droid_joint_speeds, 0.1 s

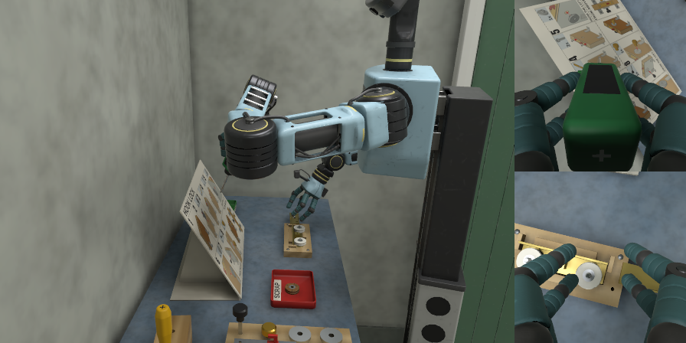R joints -39 40 -6 128 27 -47 88, 336 -222 89, 48 27 -83, 48 -88 -1, 46, tips 18 -31 131, 19 32 131, -19 32 131, -19 -32 132. L joints 80 46 -76 127 -113 78 -123, 452 59 360, 41 -29 -86, -81 31 -49, 35, tips 18 26 130, 19 -25 130, -19 -24 130, -19 24 130. Torso joints 842. Base. Camera 47 1083 706, 30 -89 -33, -95 -32 1

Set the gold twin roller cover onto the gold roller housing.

[0.12, 0.87, -0.06, -0.27, 1.24, 0.50, -0.90, 0.58, 0.000, 0.000, 0.000, 0.000, 0.000, 0.000, 0.000, 0.000, 0.000, 0.000, 0.000, 0.000, 0.02, 0.00, 0.01, 0.00, 0.02, 0.02, 0.00, 0.82, 0.000, 0.000, 0.000, 0.000, 0.000, 0.000, 0.000, 0.000, 0.000, 0.000, 0.000, 0.000, -0.008, 0.000, 0.000, 0.00]
